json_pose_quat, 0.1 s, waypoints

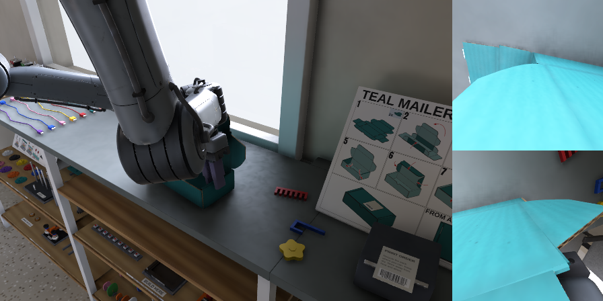R 372 -123 51, -1 -22 -97, -6 -97 22, 18. L 390 82 15, 0 -1 -100, -5 -100 1, 7. Base. Camera -153 -593 565, 66 54 -52, 63 -78 -2
{"right": {"position": [0.372, -0.123, 0.051], "rotation": [0.112, 0.993, -0.032, -0.002], "gripper": 0.018}, "left": {"position": [0.390, 0.082, 0.015], "rotation": [0.003, 1.000, -0.026, 0.003], "gripper": 0.007}, "base": [0.000, 0.000, 0.000]}

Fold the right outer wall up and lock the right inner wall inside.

{"right": {"position": [0.371, -0.126, 0.050], "rotation": [0.091, 0.995, -0.031, -0.005], "gripper": 0.000}, "left": {"position": [0.386, 0.083, 0.006], "rotation": [-0.001, 1.000, -0.031, 0.002], "gripper": 0.004}}
